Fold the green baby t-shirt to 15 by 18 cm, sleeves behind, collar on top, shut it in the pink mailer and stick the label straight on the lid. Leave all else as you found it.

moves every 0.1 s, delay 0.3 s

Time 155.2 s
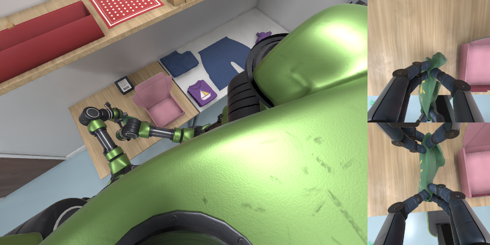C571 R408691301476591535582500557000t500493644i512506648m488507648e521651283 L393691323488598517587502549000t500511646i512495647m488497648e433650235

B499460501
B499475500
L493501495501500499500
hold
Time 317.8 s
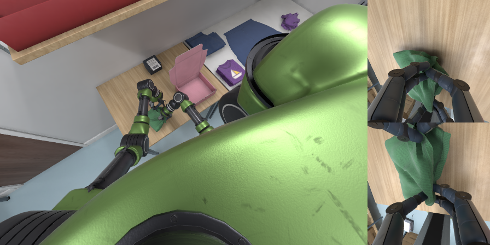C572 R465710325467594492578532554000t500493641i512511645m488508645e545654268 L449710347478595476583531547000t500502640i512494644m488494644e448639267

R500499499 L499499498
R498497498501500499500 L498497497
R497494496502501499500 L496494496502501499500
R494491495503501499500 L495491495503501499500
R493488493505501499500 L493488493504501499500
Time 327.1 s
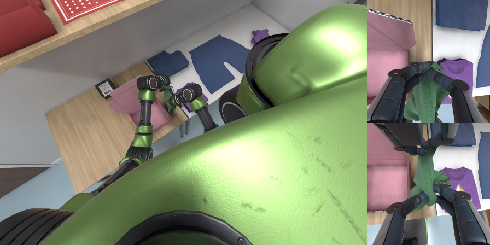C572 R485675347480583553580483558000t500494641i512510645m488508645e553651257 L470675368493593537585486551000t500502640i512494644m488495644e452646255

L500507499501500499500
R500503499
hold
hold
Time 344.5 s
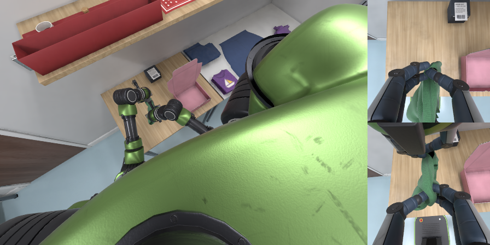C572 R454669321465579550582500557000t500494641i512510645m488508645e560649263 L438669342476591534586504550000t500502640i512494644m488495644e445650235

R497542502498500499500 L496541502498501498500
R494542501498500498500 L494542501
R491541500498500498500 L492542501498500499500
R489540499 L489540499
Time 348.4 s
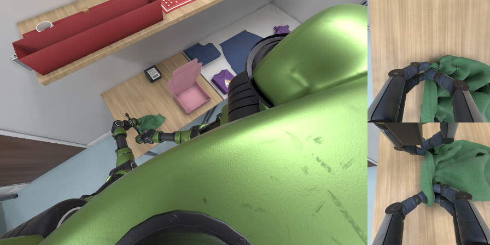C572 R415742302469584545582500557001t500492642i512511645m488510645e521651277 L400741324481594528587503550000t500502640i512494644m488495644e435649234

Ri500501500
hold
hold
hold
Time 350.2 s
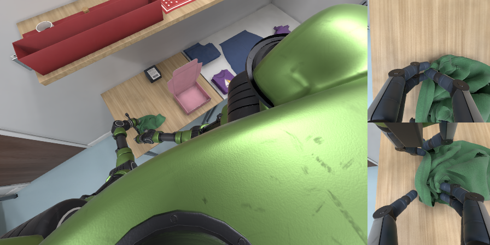C572 R416741302469584545582500557045t500468645i512531647m488530646e522651277 L400741324481594528587503550000t500502640i512494644m488495644e435649234

R509482493 L502496500
R510483493501500501500 L501496499
R509483493501500501500 L501495500
R510483493502499502500 L502494500
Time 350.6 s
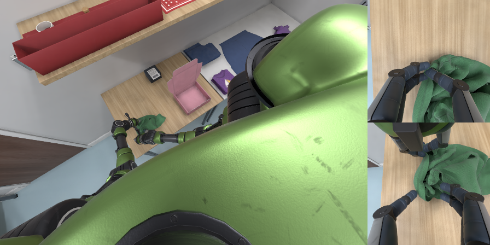C572 R418735300468583546582500557045t500468645i512531647m488530646e528652276 L400741324481594528587503550000t500502640i512494644m488495644e435649233

R512482493503497502500 L503492501501500501500
R515481495503494503500 L505487502502500502500
R518481496504492504500 L507482504503500502500
R521481499504491504500 L511475507504500503500
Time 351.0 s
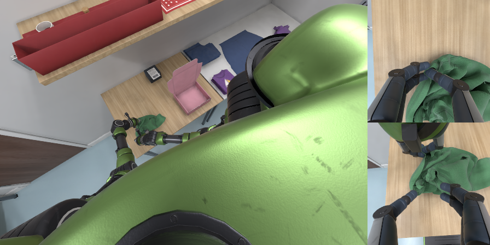C572 R421730298467582546582500557045t500468645i512531647m488530646e534652275 L400740324481594528587503550000t500502640i512494644m488495644e436649233

R524481500504490504500 L513471508504500503500
R526481503504490504500 L515465511504500503500
R528481504504490505500 L516462511504500502500
R529481507504491505500 L517458513504500502500
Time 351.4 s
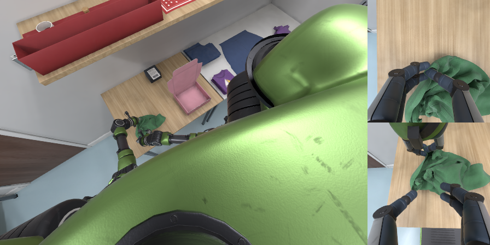C572 R427723296460579547577501564045t500468645i512531647m488530646e545652274 L402734326479593531587503550000t500502640i512494644m488495644e438650229

R530481508505490505500 L518457512503500502500
R529482510505490504500 L517455513503500502500
R528482512505490504500 L517455512504500502500
R526482514504491504500 L514455511504500503500
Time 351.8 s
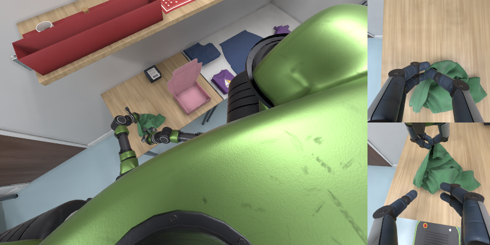C572 R436716298450574545568502573045t500468645i512531647m488530646e557650272 L407721330476590535587504550000t500502640i512494644m488494644e442651225

R524482515504491505500 L513457510504500503500
R521483516504491505500 L511458509504500503500
R519484518504490505500 L509460508505500503500
R517484519504491505500 L508461507505500503500
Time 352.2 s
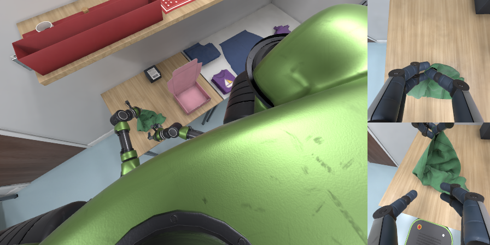C572 R445709302441569542559501581045t500468645i512531647m488530646e567647264 L413705335473588539586504550000t500502640i512494644m488494644e443652223

R517485520504491506500 L508461506505500503500
R516486521503491506500 L507460506505500503500
R517486523503491506500 L507460506505500504500
R517486524502492506500 L507460506505500504500
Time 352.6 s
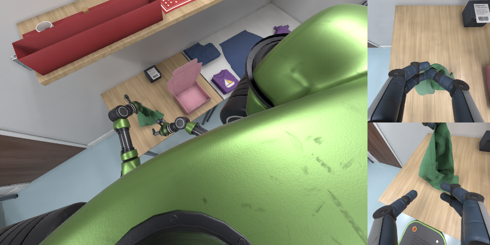C572 R452703309432563537549501587045t500468645i512531647m488530646e567646255 L416690338470585544586505551000t500502640i512494644m488494644e444652223

R518487524502492506500 L507459506505500504500
R518487525503492506500 L507459505505500503500
R519487526503491506500 L506458504505500503500
R520487527503491506500 L505458504506500503500
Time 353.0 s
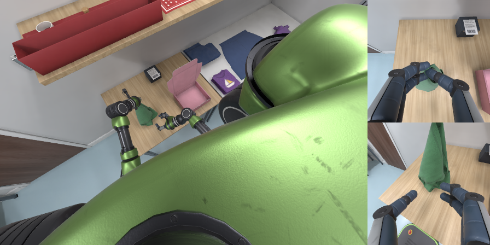C572 R458698317423556531538501592045t500468645i512531647m488530646e558646249 L419676341466580549586506551000t500502640i512494644m488494644e444652224

R520488527502491506500 L505458504506500504500
R518490525502493505500 L504462503505500503500
R515492522502494504500 L504468502504500503500
R511493517501495503500 L503475501
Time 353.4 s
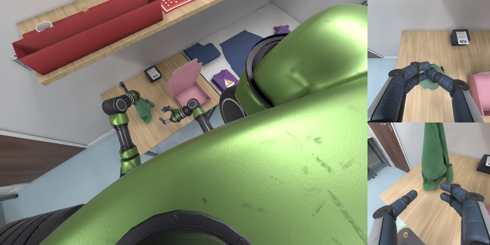C572 R465693326416549524528501596045t500468645i512531647m488530646e548649251 L421661343463576554586506551000t500502640i512494644m488494644e444651227

R508495512501496502500 L502481500502500502500
R505497507 L501488499
hold
R500499500500500500500
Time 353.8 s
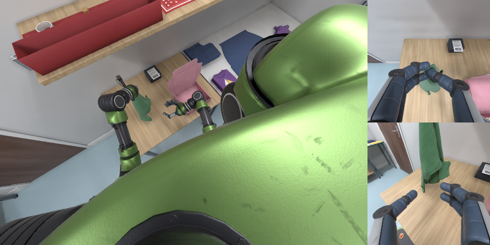C572 R470690334412543518520500598045t500468645i512531647m488530646e542651258 L422649344460572557585506552000t500502640i512494644m488494644e444651229

R500499498
hold
hold
hold
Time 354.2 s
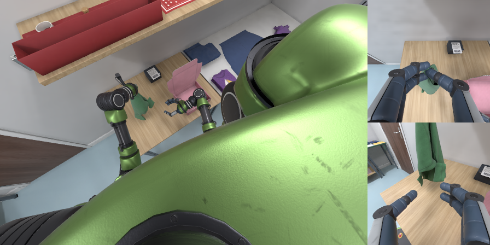C572 R471689336411542516518500598045t500468645i512531647m488530646e541651261 L422647345460571558585507552000t500502640i512494644m488494644e444650230

R500500499
R499500499 L500500498
hold
hold
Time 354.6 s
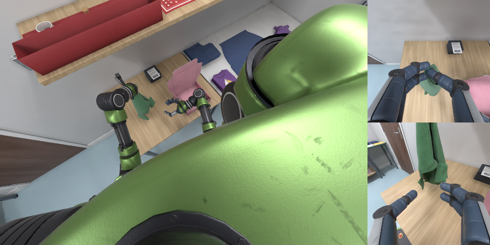C572 R471689336411542516518500598045t500468645i512531647m488530646e541651261 L422647345460571558585507552000t500502640i512494644m488494644e444650231

hold
hold
hold
hold
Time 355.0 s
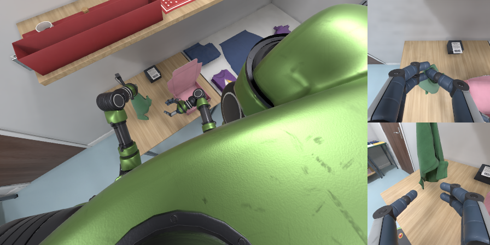C572 R471689336411542516518500598045t500468645i512531647m488530646e541651261 L422647344460571558585507552000t500502640i512494644m488494644e444651230

hold
hold
hold
hold
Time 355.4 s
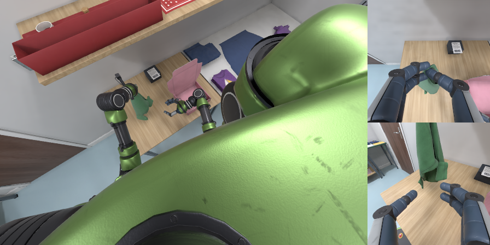C572 R471689336411542516518500598045t500468645i512531647m488530646e541651261 L422647344460571558585507552000t500502640i512494644m488494644e444651230

hold
hold
hold
hold
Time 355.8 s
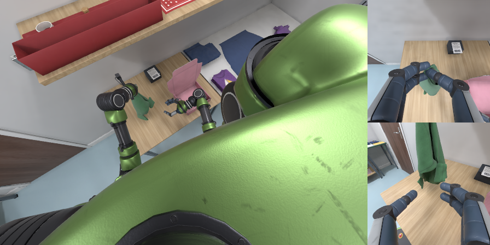C572 R471689336411542516518500598045t500468645i512531647m488530646e541651261 L422647344460571558585507552000t500502640i512494644m488494644e444651230

hold
hold
hold
hold
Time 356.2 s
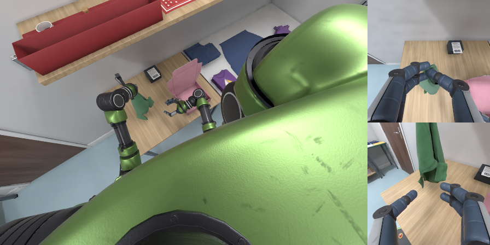C572 R471689336411542516518500598045t500468645i512531647m488530646e541651261 L422647344460571558585507552000t500502640i512494644m488494644e444651230

hold
hold
hold
hold
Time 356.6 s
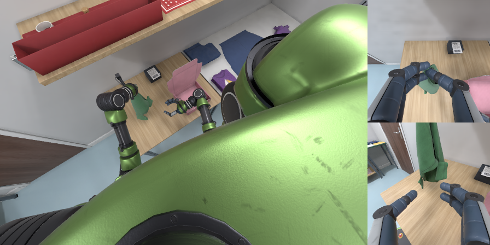C572 R471689336411542516518500598045t500468645i512531647m488530646e541651261 L422647344460571558585507552000t500502640i512494644m488494644e444651230

hold
hold
hold
hold
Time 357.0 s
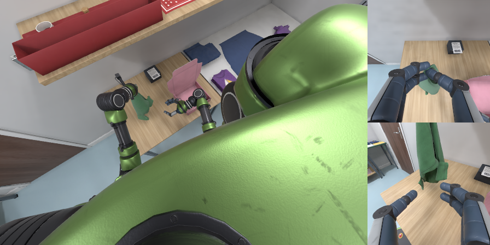C572 R471689336411542516518500598045t500468645i512531647m488530646e541651261 L422647344460571558585507552000t500502640i512494644m488494644e444651230

hold
hold
hold
hold
